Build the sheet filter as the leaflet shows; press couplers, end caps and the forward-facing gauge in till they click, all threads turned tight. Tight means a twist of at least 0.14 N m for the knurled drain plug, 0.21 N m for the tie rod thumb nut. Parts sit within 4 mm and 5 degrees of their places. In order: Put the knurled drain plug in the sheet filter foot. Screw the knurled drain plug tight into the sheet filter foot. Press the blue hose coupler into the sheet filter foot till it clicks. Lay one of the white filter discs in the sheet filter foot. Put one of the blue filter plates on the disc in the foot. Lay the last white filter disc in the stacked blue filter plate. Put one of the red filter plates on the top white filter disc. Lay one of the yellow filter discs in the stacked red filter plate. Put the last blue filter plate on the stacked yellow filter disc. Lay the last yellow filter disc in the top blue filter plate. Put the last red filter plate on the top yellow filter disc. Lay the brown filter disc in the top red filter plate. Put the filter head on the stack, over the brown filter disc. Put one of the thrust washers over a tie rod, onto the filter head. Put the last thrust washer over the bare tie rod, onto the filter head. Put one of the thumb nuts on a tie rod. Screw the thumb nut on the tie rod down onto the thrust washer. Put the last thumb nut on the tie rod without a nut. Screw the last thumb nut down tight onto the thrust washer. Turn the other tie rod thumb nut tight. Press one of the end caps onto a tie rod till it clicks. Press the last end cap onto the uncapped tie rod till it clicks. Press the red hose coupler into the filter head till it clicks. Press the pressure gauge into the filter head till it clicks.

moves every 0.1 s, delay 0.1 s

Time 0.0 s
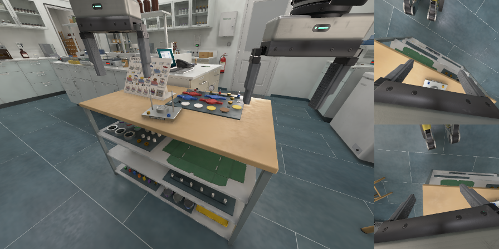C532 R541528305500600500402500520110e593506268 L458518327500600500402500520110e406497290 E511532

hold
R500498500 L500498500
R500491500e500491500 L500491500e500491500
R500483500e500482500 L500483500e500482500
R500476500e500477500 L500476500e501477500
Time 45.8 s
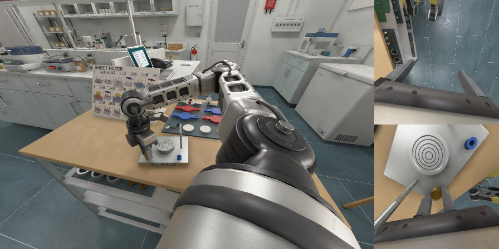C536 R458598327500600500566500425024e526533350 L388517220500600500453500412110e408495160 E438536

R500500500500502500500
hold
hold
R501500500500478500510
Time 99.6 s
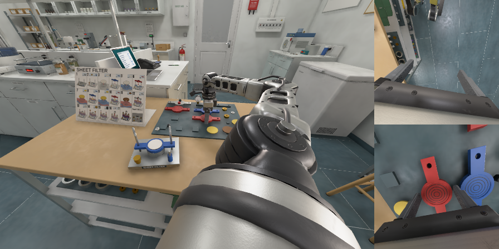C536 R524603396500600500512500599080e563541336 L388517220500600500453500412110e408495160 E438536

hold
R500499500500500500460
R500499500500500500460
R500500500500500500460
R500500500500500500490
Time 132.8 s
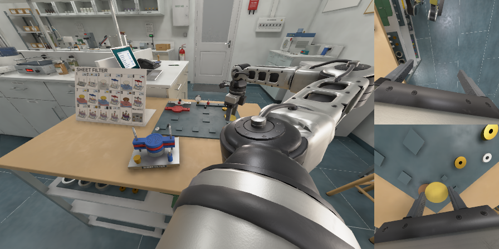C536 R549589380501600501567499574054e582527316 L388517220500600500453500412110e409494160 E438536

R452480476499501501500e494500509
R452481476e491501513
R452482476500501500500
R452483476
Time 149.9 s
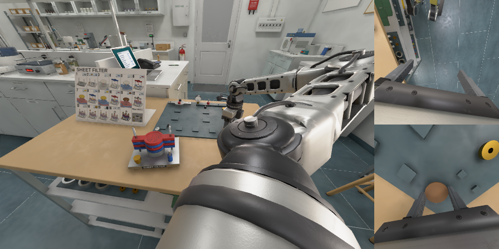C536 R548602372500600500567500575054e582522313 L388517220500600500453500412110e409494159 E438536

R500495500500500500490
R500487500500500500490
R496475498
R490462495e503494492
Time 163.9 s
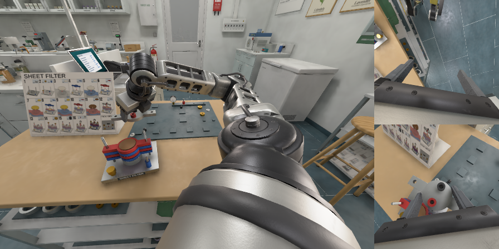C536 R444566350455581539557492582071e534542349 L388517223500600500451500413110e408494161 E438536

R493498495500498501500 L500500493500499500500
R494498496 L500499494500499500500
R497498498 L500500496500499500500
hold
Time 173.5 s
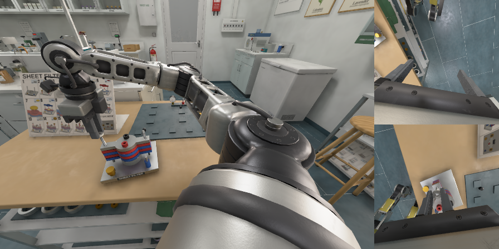C536 R426568323489599500491499600019e497535347 L388517221500600500452500412110e408495160 E438536

R500508500
R500510500
R500511500
R500516500
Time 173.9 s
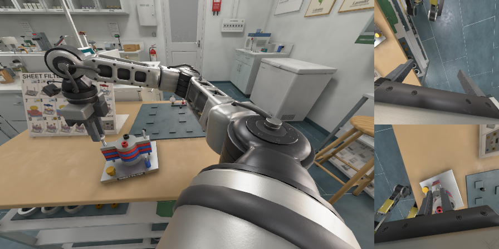C536 R426572323489599500491499600019e497536347 L388517221500600500452500412110e408495160 E438536

R500520500
R500516500
R500510500
R500505500
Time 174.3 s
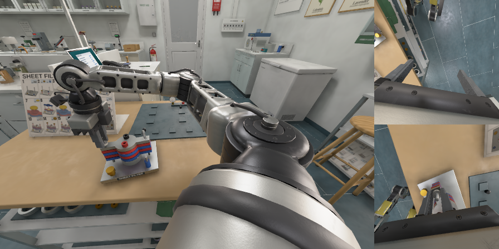C536 R426578323489599500491499600019e498539347 L388517220500600500452500412110e408495160 E438536

hold
hold
hold
R500500500500500500517
hold
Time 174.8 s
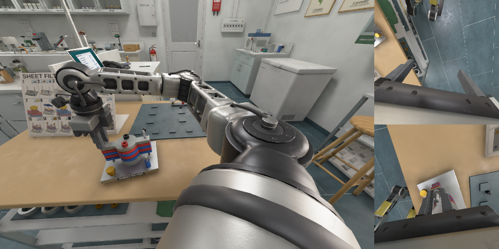C536 R426579323489599500491499600019e498540347 L388517220500600500452500412110e408495160 E438536

hold
hold
R500495500
R500487500
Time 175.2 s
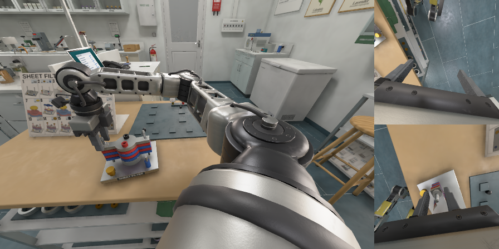C536 R426579323489599500491499600036e498540347 L388517221500600500452500412110e408495160 E438536

R504479504
R512473511
R522477521500503501500
R531489530500506501500
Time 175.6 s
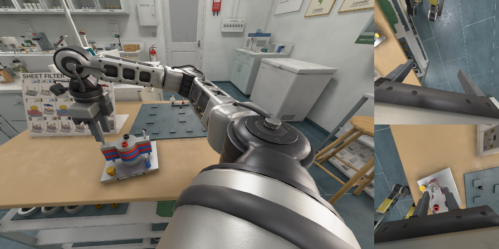C536 R429570327489599500491499600036e500536348 L388517221500600500452500412110e408495160 E438536

R536501536500509501500
R537507537499512501500
R537509537500513501500
R537510537500512501500
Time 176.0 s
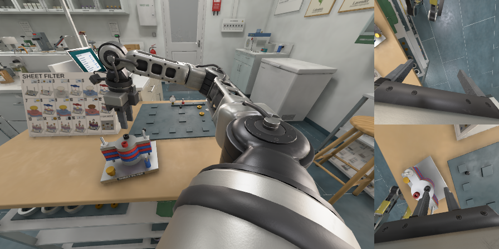C536 R444570342487599501506500600036e517537351 L388517221500600500452500412110e408495160 E438536

R537511537500512502500
R537512537500513502500
R537512537501513501500
R537511537501513501500
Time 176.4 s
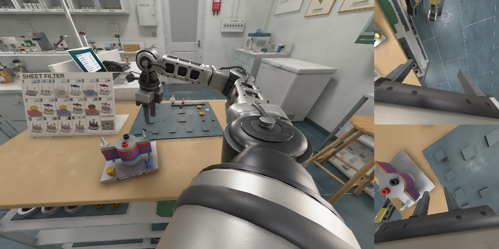C536 R461575357485599504525500597036e537538349 L388517220500600500452500412110e408495160 E438536

R537511537501512501500
R537511537501512501500
R537512537501513501500
R537512537501513502500
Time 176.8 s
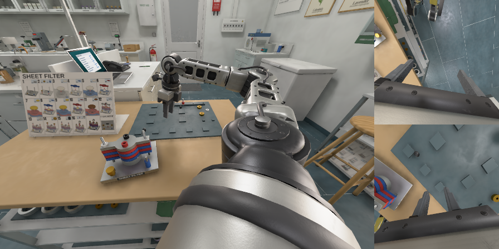C536 R477580373484598508542500591036e551537344 L388517220500600500452500412110e408495160 E438536

R537511537501512502500
R538511537501512501500
R537511537501513501500
R537512537501513501500e508501496
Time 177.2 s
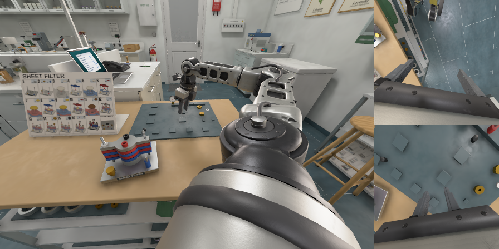C536 R495586391484598512561500580036e560534339 L388517221500600500452500412110e408495160 E438536

R537511537501513501500e505502497
R537511537501512501500e502502499
R538512537502512501500
R537512538502513501500
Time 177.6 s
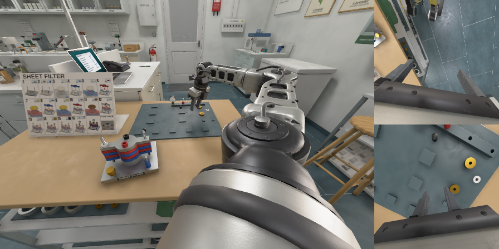C536 R509590405484598516573500569036e561535338 L388517221500600500452500412110e408495160 E438536

R537511537502513501500
R536511536502512501500
R531509531502510500500
R522507523501508500500
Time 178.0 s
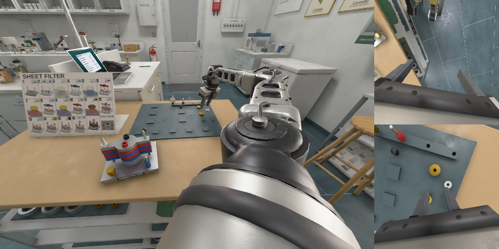C536 R526595421486597521584500554036e557536340 L388517221500600500452500412110e408495160 E438536

R512504513501505500500
hold
R501500501
hold
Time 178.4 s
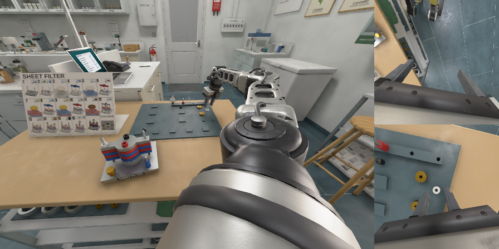C536 R530596425488597523587500549036e553537343 L388517220500600500452500412110e408495160 E438536

hold
R498505501
R497510502
R497514502
R498515501
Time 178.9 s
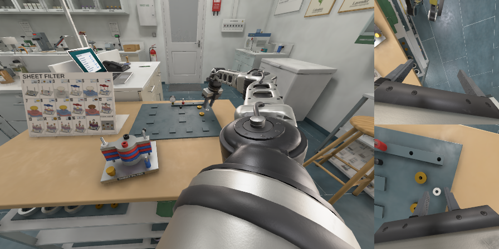C536 R530599426487597523587500549036e552538343 L388517221500600500452500412110e408495160 E438536

R499513500
R499510500
R500505500
hold
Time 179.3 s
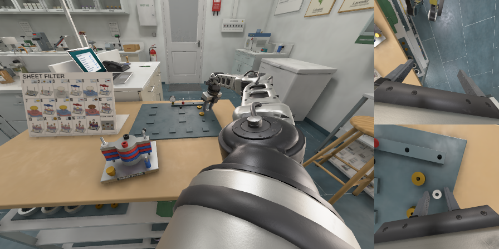C536 R529604426488597523587500549036e550539344 L388517221500600500452500412110e408495160 E438536

hold
R500501500500500500464
hold
hold
hold
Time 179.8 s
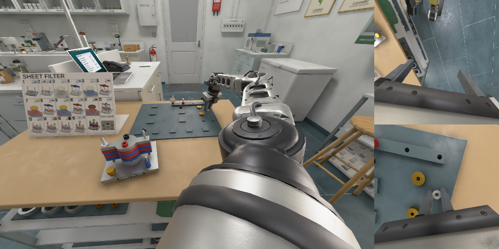C536 R529604426487597523587500549020e550539344 L388517221500600500452500412110e408495160 E438536

R498497499
R496490495
R490484489
R485484481
R481487477
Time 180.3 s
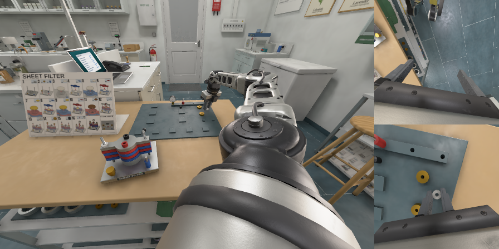C536 R527600424488597523587500549020e553537342 L388517220500600500452500412110e408495160 E438536

R482490478499501500500
R479490476
R474488468e514499492
R474487468500501501500
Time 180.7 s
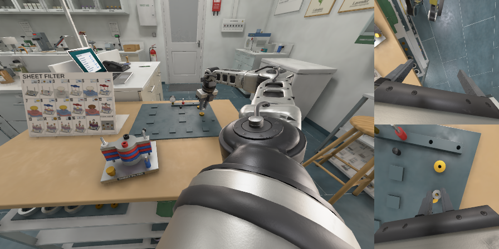C536 R519595414488597523588500548020e560535339 L388517220500600500452500412110e408495160 E438536

R480489476
R482492479
R478490474
R474487469500501500500
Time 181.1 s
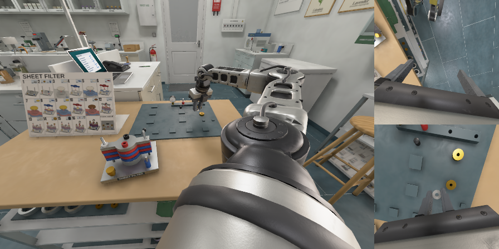C536 R509590402487597523588500547020e564534336 L388517221500600500452500412110e408495160 E438536

R474487469
R478489473
R482491478499500500500
R480490476
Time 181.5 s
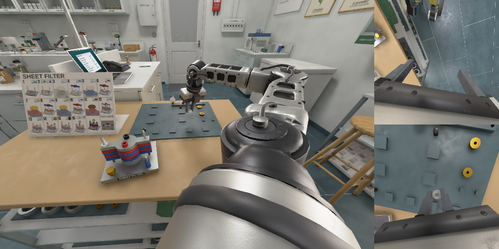C536 R499585390488596524589500546020e564534336 L388517221500600500452500412110e408495160 E438536

R473487469
R473487468500501500500
R479490475
R482491478
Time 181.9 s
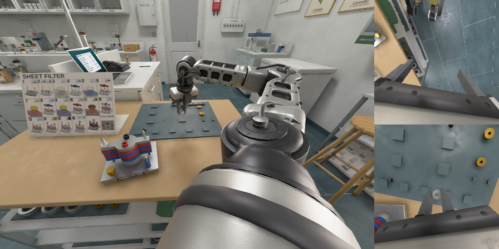C536 R488580378488596523589500546020e561534338 L388517221500600500452500412110e408495160 E438536

R479490475
R475488471500501500500
R474487469
R477488472
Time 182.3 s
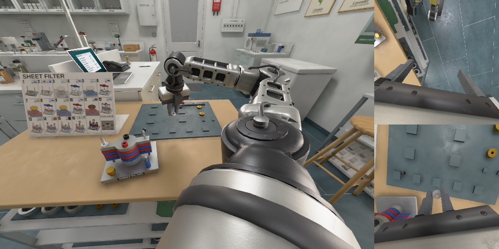C536 R479576367488596524589500545020e555535341 L388517221500600500452500412110e408495160 E438536

R482491478
R482491476499501500500
R478488467e470500511
R478487464e467498510 Le500498499
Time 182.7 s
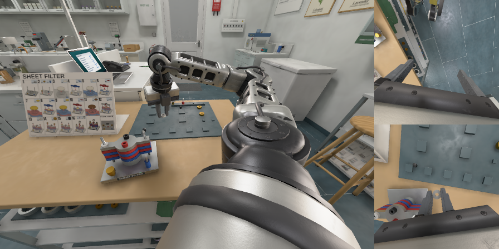C536 R470571356488597523590500544020e546537346 L388517221500600500452500412110e408495160 E438536

R482489468e471499507
R486492472e474500505
R487494472500501500500e473499504
R488499474e477499503
